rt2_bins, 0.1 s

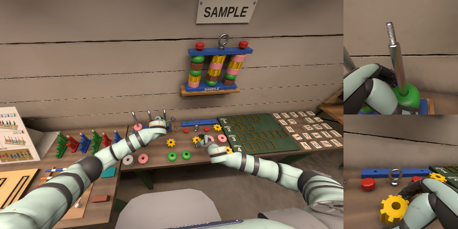R 416 -199 19, 35 46 -82, 80 -60 0, 61, tips 13 2 105, 18 76 106, 4 76 106. L 536 -14 70, 32 -47 -82, -83 -57 0, 45, tips 14 -9 105, 18 -66 105, 3 -67 105. Base. Head -6 46. Camera 89 -9 633, 67 -7 -74, -10 -99 0

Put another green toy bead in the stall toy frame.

0 128 128 128 128 128 128 87 128 129 128 128 128 128 128 127 128 128 128 128 128 128 128 109 129 129 128 128 126 128 128 127 127 128 128 128 128 128
